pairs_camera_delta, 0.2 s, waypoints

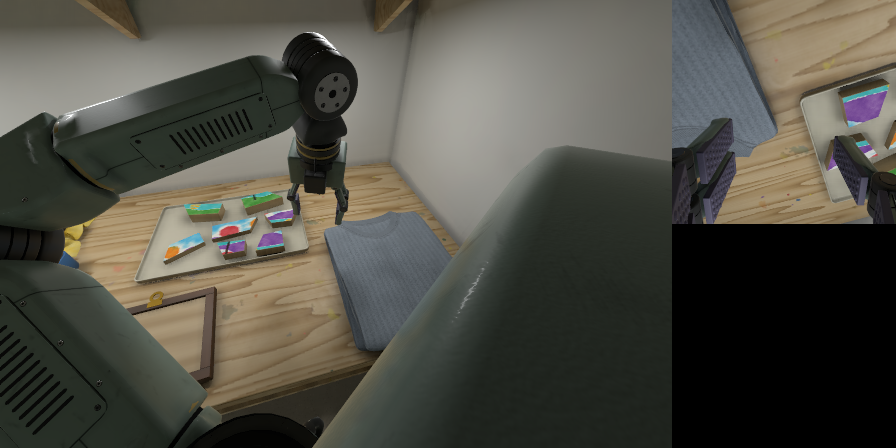R -36 -29 476, -7 55 83, -99 -10 -1, 72. Base. Camera 489, 0 -73 -69

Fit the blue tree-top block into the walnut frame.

position x=-43 y=+1 z=+18 rotation rx=+3.3 ry=-11.2 rz=-15.1 | base forward=+0 left=+0 turn_left=+0.0
